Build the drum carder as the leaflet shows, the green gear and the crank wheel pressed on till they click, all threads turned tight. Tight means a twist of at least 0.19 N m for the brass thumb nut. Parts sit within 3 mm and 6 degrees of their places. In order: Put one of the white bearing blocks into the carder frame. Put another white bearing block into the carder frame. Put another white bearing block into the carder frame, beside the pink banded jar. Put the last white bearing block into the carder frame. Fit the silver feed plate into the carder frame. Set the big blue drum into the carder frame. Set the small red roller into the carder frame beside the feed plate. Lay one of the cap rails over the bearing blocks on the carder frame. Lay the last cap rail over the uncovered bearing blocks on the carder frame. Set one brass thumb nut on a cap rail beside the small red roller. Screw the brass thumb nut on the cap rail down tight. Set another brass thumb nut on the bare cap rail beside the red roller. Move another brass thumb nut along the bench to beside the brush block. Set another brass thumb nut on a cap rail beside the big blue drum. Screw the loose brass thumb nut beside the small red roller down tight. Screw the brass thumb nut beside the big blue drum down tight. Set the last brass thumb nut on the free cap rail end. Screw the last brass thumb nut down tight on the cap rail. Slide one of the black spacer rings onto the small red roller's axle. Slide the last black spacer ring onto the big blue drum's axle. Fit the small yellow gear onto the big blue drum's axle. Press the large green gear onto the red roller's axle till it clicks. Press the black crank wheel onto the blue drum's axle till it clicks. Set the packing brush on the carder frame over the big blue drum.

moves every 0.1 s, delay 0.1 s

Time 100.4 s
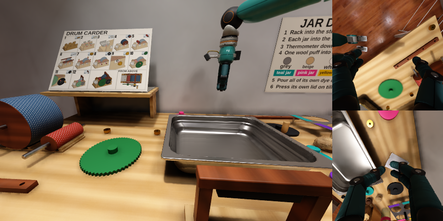C517 R557513380501600501540499592007t500488645i512512647m488512647e602448321 L422515273485599493427493568114t500566646i512435646m488435646e399450210 E454517

Rt500504500i500495500m500495500
Rt500504500i500494500m500495500
R503502502500503500500t500494500i500506500m500505500
R516508511500516500500t500485501i500515500m500515500
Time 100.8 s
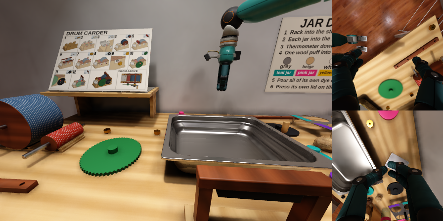C517 R557514381501600501542499591000t500491645i512507647m488508647e602448321 L422515273485599493427493568114t500566646i512435646m488435646e399450210 E454517

R528515518500528500500t500476500i500524500m500524500
R529522519500531500500t500473500i500528500m500528500
R523528516500527500500t500472500i500529500m500529500
R515537511500520500500t500472499i500529499m500529499
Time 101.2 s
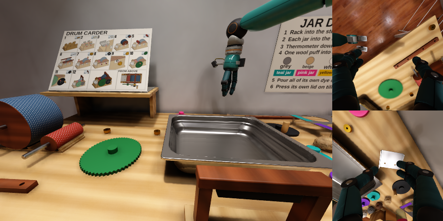C517 R569525388501600500577499564066t500458646i512540647m488541647e602450322 L422515273485599493427493568114t500566646i512435646m488435646e399450210 E454517

R507540506501513500500t500473499i500528499m500528499
R503532503501506500500
R501520501t500490500
R500509500
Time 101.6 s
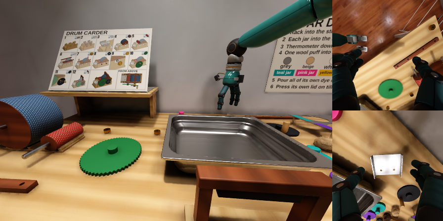C517 R571537389501600501582499558111t500436645i512563647m488563646e600453324 L422515273485599493427493568114t500566646i512435646m488435646e399450210 E454517

R500504499500500500500m500501500
hold
hold
hold
hold
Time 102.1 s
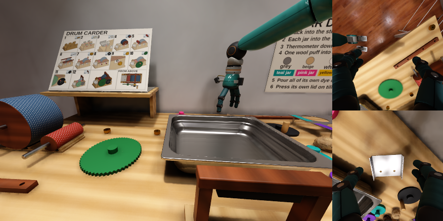C517 R571537389501600501582499558112t500435646i512564646m488564646e600453325 L422515273485599493427493568114t500566646i512435646m488435646e399450210 E454517

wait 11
R500513500
R499526499
R500530499
R500526500
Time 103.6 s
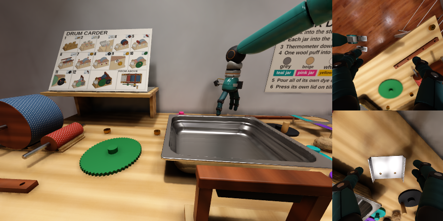C517 R571544389501600501582499558112t500435646i512564646m488564646e598456326 L422515273485599493427493568114t500566646i512435646m488435646e399450210 E454517

R500516500
hold
hold
hold
